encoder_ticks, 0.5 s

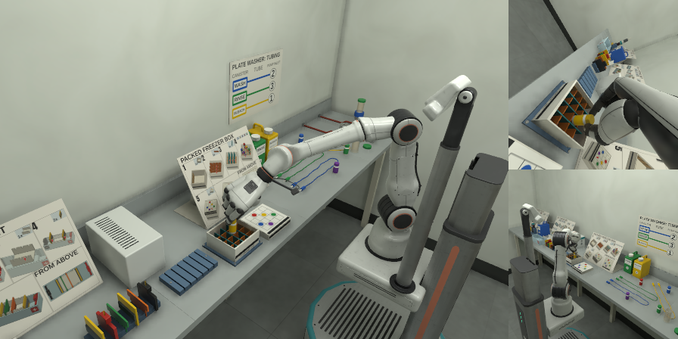R joints -41 4 109 25 30 -90, 503 442 107, 45 3 -89, 0 100 3, 8, tips 22 46 176, 22 87 178, 9 64 89, -14 61 79, -31 59 72. Torso joints 329. Base. Camera -196 1258 945, 52 -69 -50, -78 -62 4
1583,2095,3286,2329,2393,1025,8,22,46,176,22,87,178,9,64,89,-14,61,79,-31,59,72,329,0,0,2048

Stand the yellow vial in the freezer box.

1582,2109,3292,2344,2381,1015,0,23,56,173,23,76,175,9,63,89,-14,61,79,-30,59,73,329,0,0,2048
